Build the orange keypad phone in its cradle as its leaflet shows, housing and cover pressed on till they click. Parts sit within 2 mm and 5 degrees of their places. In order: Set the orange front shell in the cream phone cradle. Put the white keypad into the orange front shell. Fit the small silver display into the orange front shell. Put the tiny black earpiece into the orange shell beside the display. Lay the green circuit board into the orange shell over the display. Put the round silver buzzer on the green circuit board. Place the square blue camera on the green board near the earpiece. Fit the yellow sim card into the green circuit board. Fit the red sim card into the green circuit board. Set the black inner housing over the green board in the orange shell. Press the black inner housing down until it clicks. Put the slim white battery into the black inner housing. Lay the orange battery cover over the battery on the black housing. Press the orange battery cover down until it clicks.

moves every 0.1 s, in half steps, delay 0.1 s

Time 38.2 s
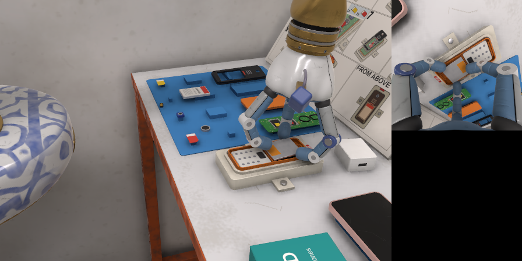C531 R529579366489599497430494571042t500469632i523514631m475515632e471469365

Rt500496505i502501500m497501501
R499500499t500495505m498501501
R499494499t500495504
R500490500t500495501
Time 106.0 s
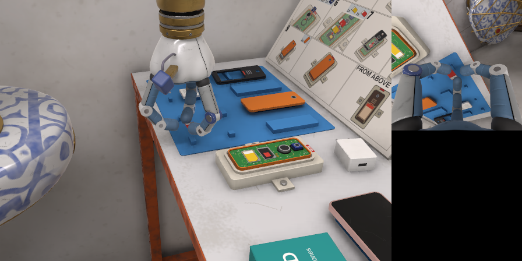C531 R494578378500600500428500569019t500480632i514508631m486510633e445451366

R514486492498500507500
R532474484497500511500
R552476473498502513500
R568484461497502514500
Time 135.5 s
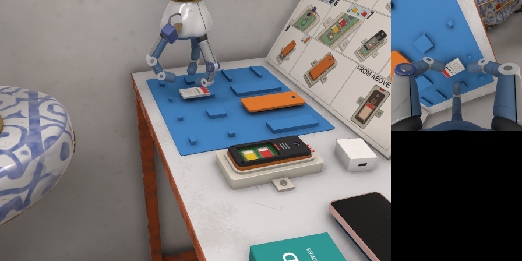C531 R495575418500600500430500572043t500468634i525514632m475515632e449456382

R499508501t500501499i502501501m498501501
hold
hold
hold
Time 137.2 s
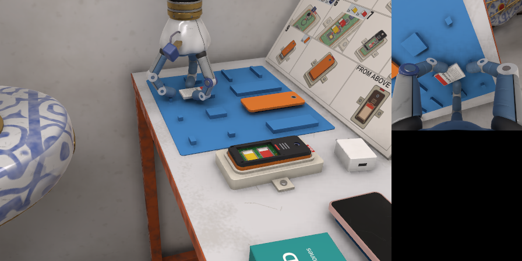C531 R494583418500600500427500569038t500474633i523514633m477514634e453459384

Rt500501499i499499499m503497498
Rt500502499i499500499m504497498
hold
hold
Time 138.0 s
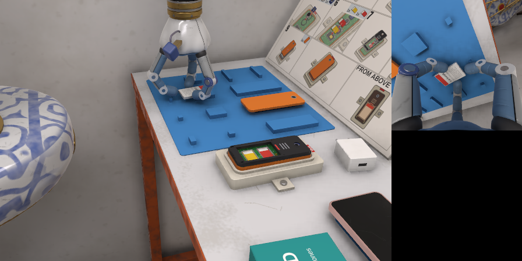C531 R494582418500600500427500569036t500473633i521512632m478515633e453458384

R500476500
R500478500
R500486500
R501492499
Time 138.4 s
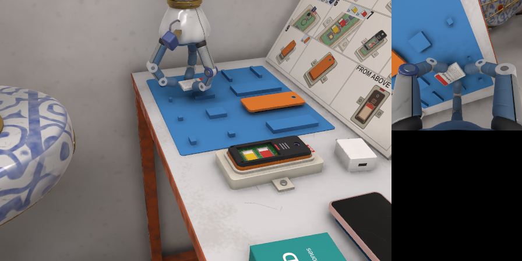C531 R494578418500600500427500569036t500473633i521512632m478514633e450456382

hold
hold
hold
R506486483499502501500
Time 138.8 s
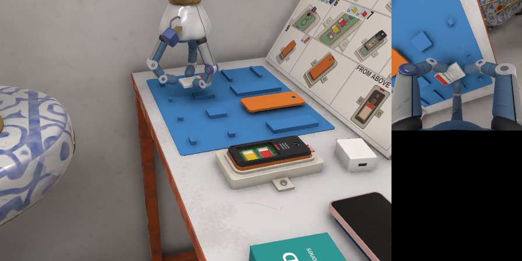C531 R494577418500600500427500569036t500473633i521512632m478514633e450456382

R515472461
R526472434500502500500
R532480415500504500500e491488467
R537486405500504500500e497492467
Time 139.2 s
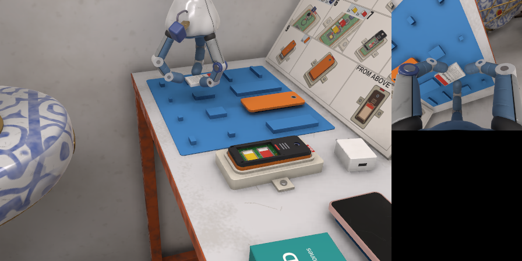C531 R498572408500600500429500570036t500473633i521512632m478514633e448454377

R538490404e504496466
R538496401500502500500
R538498404500504500500
R537502405
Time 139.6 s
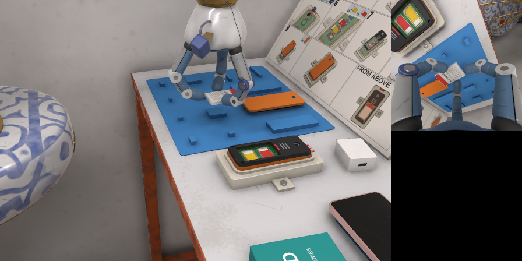C531 R507570386500600501430499572036t500473633i521512632m478514633e448453370

R535506409499504499500
R532508420
R526510434499504501500
R518512455
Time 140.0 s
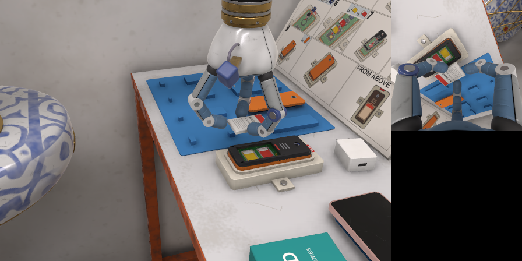C531 R514572367500600500432499573036t500473633i521512632m478514633e453455363

R511514473499502499500
R505510487
hold
R500502500
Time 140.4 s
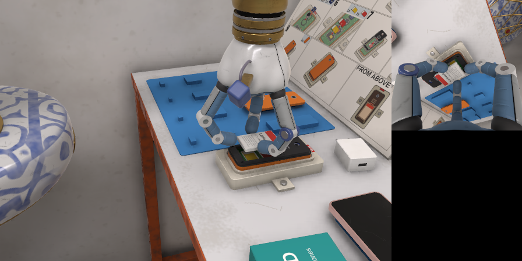C531 R516574362500600500433500574036t500473633i521512632m478514633e456457360

hold
hold
hold
R500508500
R500514500
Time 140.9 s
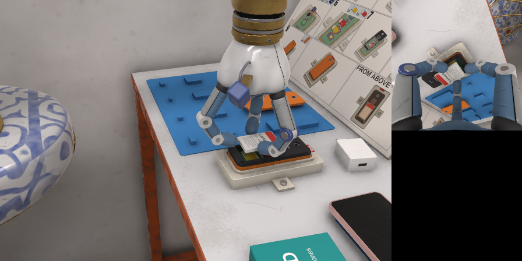C531 R516574362500600500433500574036t500473633i521512632m478514633e456457360

R499514501
R499510501
R500508500
hold
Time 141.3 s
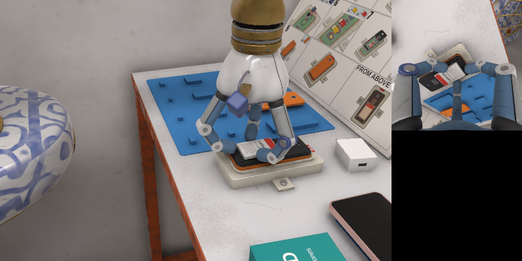C531 R516577362500600500433500574036t500473633i521512632m478514633e458458360

R500502500
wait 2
Rm501497499
Rt500501500m500499500
Rt500499500i501500500m499500500
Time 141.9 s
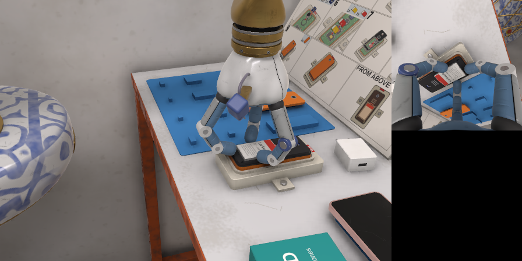C531 R516578362500600500433500574036t500473633i521512632m478514633e458458360

Rt500498500i501501500m499501500
Rt500497500i502501500m498501500
Ri503502500m497502500
hold
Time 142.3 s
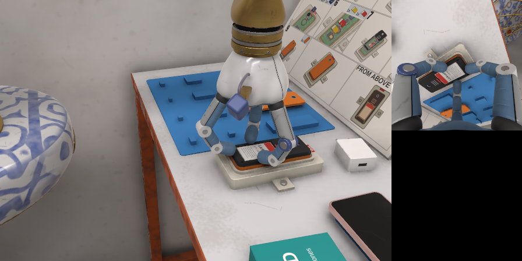C531 R516578362500600500433500574038t500471633i522513632m477514633e458458360

Rt500499500m497502500
hold
R500498500
R500494500m499501501
R500488500m500500501
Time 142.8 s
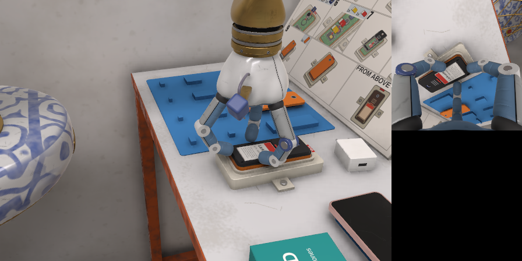C531 R516578362500600500433500574044t500470633i524514632m474516633e458458360

R500482500i501500501m501499500
R500480500t500501499m501498499
R500480500
R500486500
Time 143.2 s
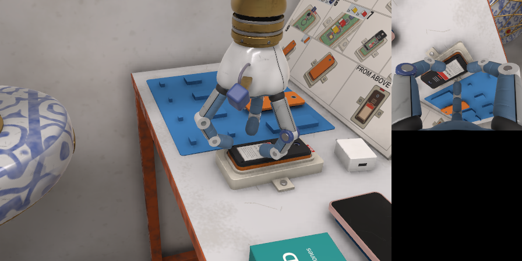C531 R516574362500600500433500574044t500470633i525514632m474516633e456457360

R500492500
hold
hold
hold
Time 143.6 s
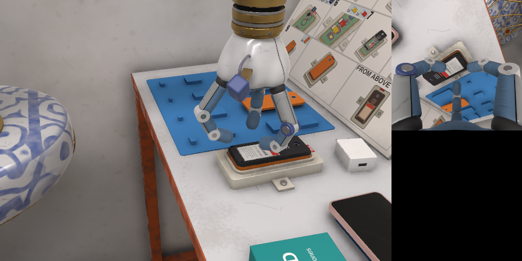C531 R516572362500600500433500574043t500470632i525514633m474515633e455456360

R503494503500502500500t500496502i505503503m496502503
R504490507499506499500t500493507i510506510m491505510
R505490511497508497500t500486513i511507512m489506512
R507492513499508499500t500484511i515509510m485509510
R509494519499506499500t500482506i515509505m485509505
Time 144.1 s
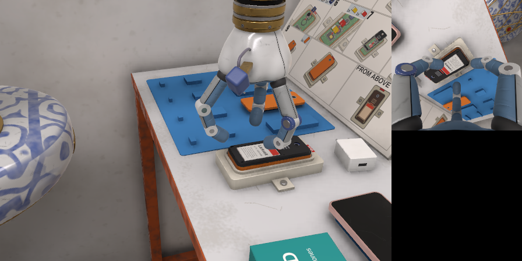C531 R517571363501600499436502577062t500462640i534520642m466520642e454456361

R511494523496506498500t500482502i516509502m484509502
R512494524496506498500t500481500i516509500m484509500
R515494527499508499500t500481500i516509500m484509500
R515496530499508499500t500481500i515509500m484509500
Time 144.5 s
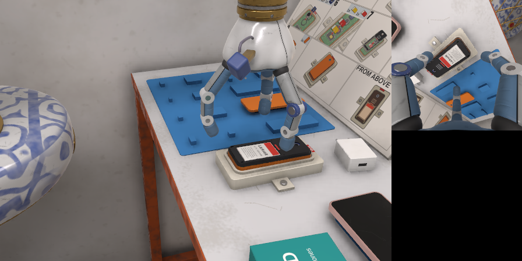C531 R519570368502600497440504580106t500439647i553531647m447530647e455456364

R515498530497506497500
R515498530497506497500
R515498530499506499500
R516498532499506499500t500501500
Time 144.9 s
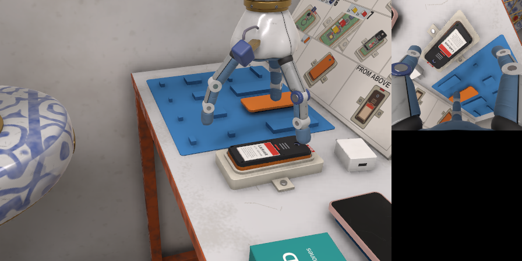C531 R523569375503600495444506583142t500420647i568540647m431540647e456457368

R516500532499508499500
R515500530497508497500
R515500530497506497500
R516500532499506499500
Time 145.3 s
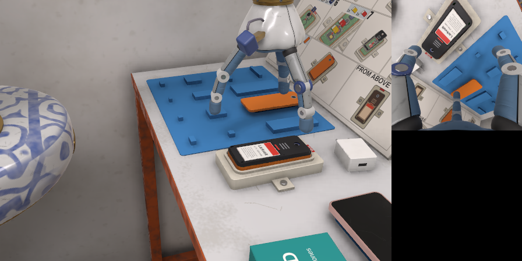C531 R526569381504600493448508585142t500421647i568540647m431540647e459459372

R516502532497506500500
R515502530496506498500
R515502530497506497500
R515504527499506499500
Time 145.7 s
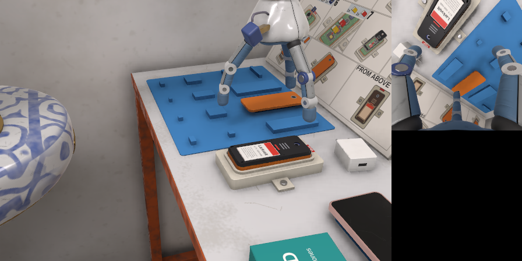C531 R530569389504599490453511588142t500421647i568540647m431540647e461462376

R515504527499508499500
R513506526497508497500
R512504524497506497500
R509506522497506500500
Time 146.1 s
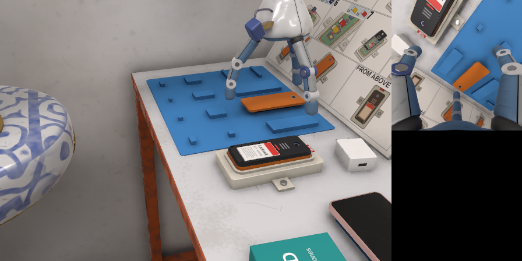C531 R533570395505599488458513590142t500421647i568540647m431540647e464465380

R509506519497506500500
R509506516497506497500
R508506514497506497500
R507506513499506499500
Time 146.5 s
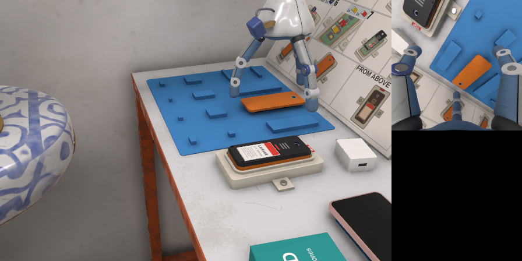C531 R535571399505599486463515592142t500421647i568540647m431540647e466468384

R505508511497508500500
R503508509497508500500
R503508506499506499500
R501506501497506497500
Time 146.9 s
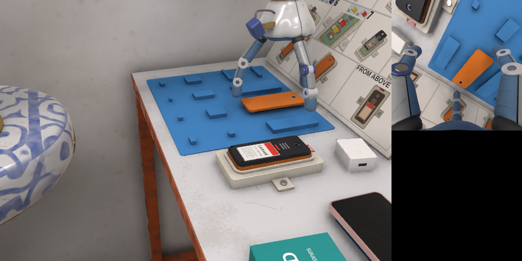C531 R536573401505599484468517593142t500421647i568540647m431540647e467470387

R501504501496506498500e498506516
R500504503
R500504500
hold
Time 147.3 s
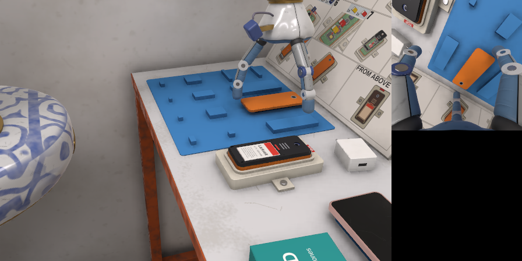C531 R536574402505598481472519594142t500421647i568540647m431540647e467472389

hold
hold
R500510500
R500520500
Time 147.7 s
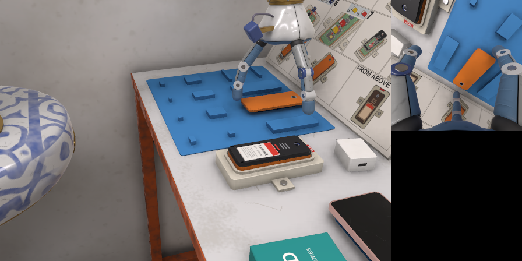C531 R536575402505598481472519594142t500421647i568540647m431540647e467472389

R499522499
R499518499
R501510499
R500504500
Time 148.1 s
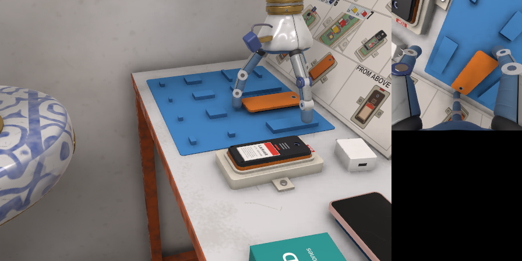C531 R536579402505598481472519594142t500421647i568540647m431540647e469473390

R499502499
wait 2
Rt500502500i498499500m502499500
Rt500508500i493496500m507496500
Rt500511500i490494500m510495500
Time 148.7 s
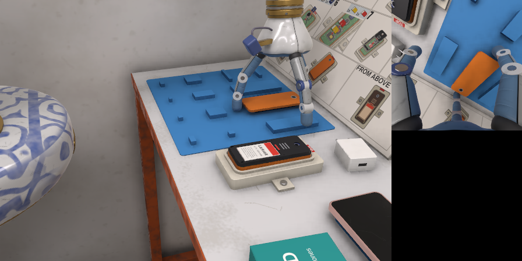C531 R536580401505598481472519594141t500422647i568539647m432539647e469474390

Rt500506500i499499500m501500500
Rt500498500i499499501m501499501
hold
Rt500499500i496498501m504498501
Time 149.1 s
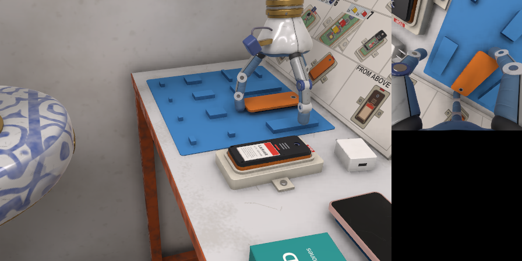C531 R536580401505598482472519594128t500430647i563536647m436537647e469474390

hold
R500500500t500502500
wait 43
R500496500
R500492500
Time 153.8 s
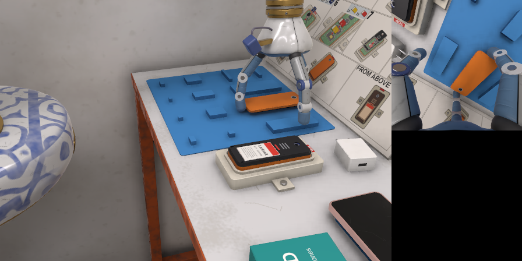C531 R536580401505598482472519594126t500430647i562535648m437536647e469473390

R500486500
R500480500
R500478500
R500478500
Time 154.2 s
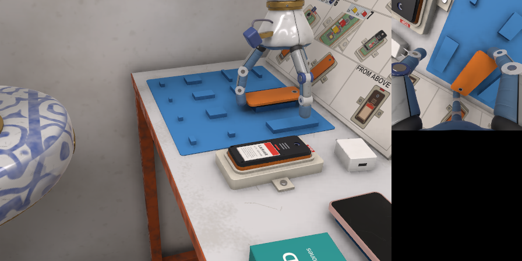C531 R536576401505598482472519594126t500430647i562535648m437536647e468472389

R500486500
R500492500
hold
hold
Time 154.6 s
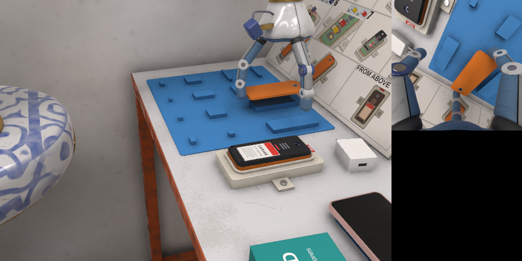C531 R536574401505598481472519594126t500430647i562535648m437536647e467471389

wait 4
R496484481
R493470460
R485472434503502500500
R481480416
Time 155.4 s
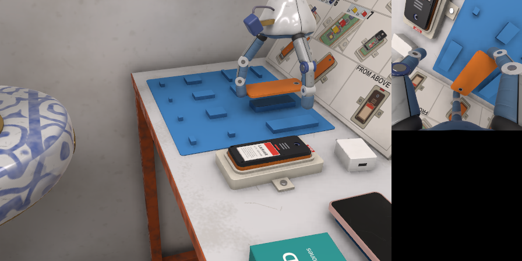C531 R535570397505598482472519594126t500430647i562535647m437536647e465468386

R480486403
R479492402
R479498402500502500500
R480502409
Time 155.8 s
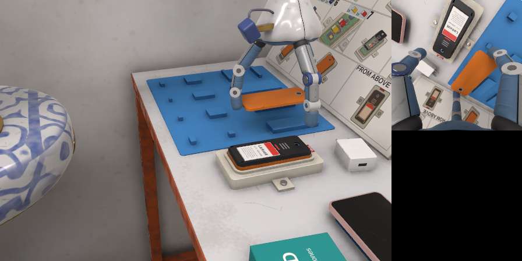C531 R531567377506598483472518594126t500430647i562535647m437536647e460461376

R483506420
R486512436
R491514456
R494514473500502500500
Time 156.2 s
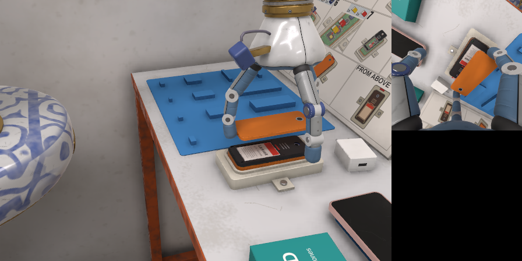C531 R528569359506598483473518595126t500430647i562535647m437536647e458459369

R498510489
R500506497
R500502500
hold
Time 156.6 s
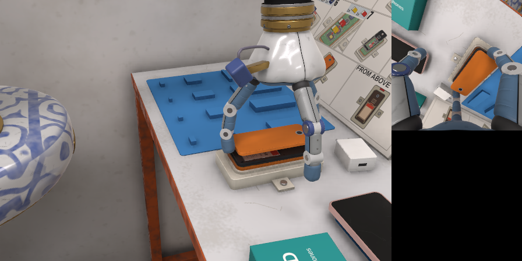C531 R527571356506598483474518595126t500430647i562535647m437536647e459459368

hold
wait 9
R500508500
R500516500500500503500
R500516500
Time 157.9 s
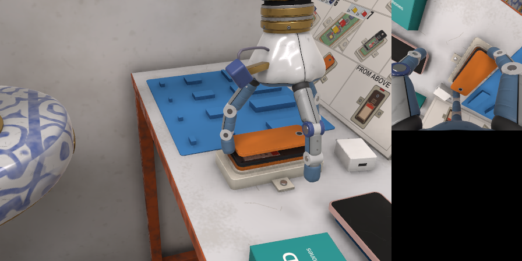C531 R527572356506598483474518595126t500430647i562535647m437536647e460460368

R500512500
R500506500
R500504500
hold
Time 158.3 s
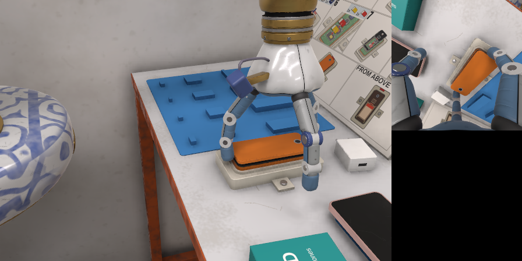C531 R527575356504598483474518595126t500430647i562535647m437536647e462461368

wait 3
Rt500498500i499501500m502500500
Rt500495500i503503500m498502500
Rt500493499i505504499m496503499
Ri505504499m496503499
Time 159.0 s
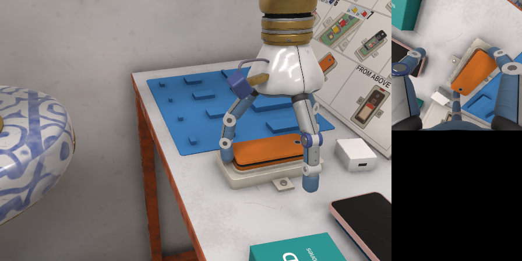C531 R527575356504598483474518595129t500427647i563536647m436536647e462461368

hold
Ri501501500m499501500
hold
Rt500499500i501500500m499501500
R500496500t500498500m499501500
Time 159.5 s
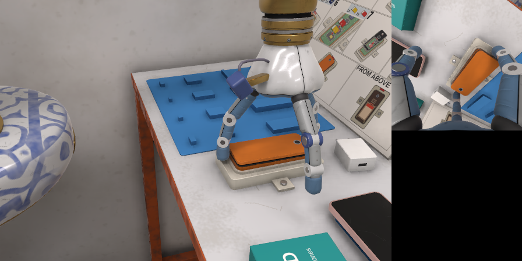C531 R527575356504598483474518595140t500422646i568539647m432539646e462461368

R500494500
R500488500
R500484500
R500480500
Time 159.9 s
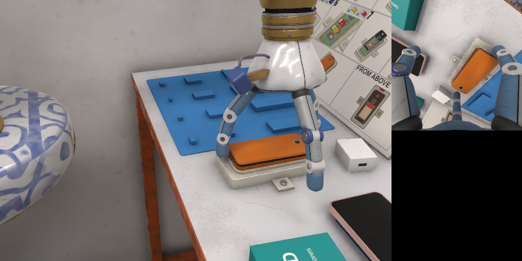C531 R527573356504598483474518595142t500420646i569539647m431540646e461460368

R500480500
R500486500
R500492500
hold
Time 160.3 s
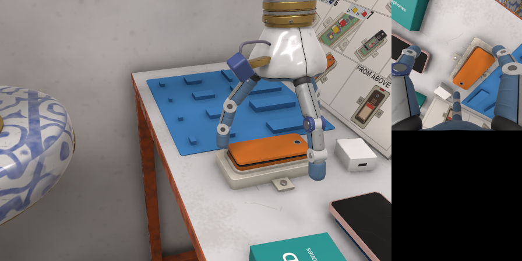C531 R527570356504598483474518595142t500420646i569539647m431540646e459459367

hold
hold
R500502500503500500500t500507500i495497500m505497500
R500502500504500502500t500513500i490494500m510494500
R500502500506500503500t500512500i490494500m510494500
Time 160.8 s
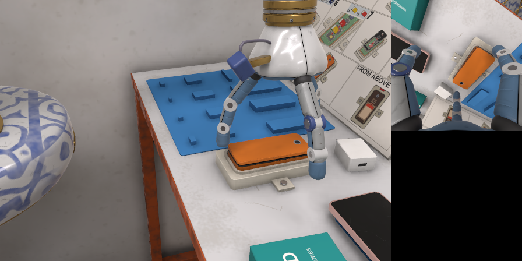C531 R527570356504598483474517595142t500421646i568539647m431540646e459459367

R499502501507500502500t500509500i490495500m510494500
R499504501507500502500t500505500i490495500m510494500
R500504500506500500500t500504500i490494500m510494500
R500504500506500500500t500505500i496498500m504497500
